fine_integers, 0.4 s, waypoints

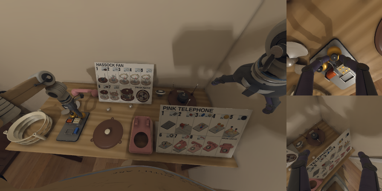R 323 -269 1220, 37 -37 -85, -71 -71 0, 126, tips 0 -74 146, 0 74 147. L 404 472 851, 0 0 -100, -60 -80 0, 24, tips 0 20 146, 0 -20 146. Base. Camera 93 9 1461, 64 6 -77, 9 -100 0
32255,-26944,122047,26184,-10847,7490,12610,0,-7443,14610,0,7377,14668,40364,47226,85121,29747,-9999,4,2385,0,2043,14586,0,-2002,14643,0,0,0

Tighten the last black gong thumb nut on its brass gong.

32309,-26898,122000,26183,-10846,7490,12610,0,-7436,14613,0,7360,14675,40430,47119,85085,29816,-9834,30,1412,0,1543,14586,0,-1502,14642,0,2,5
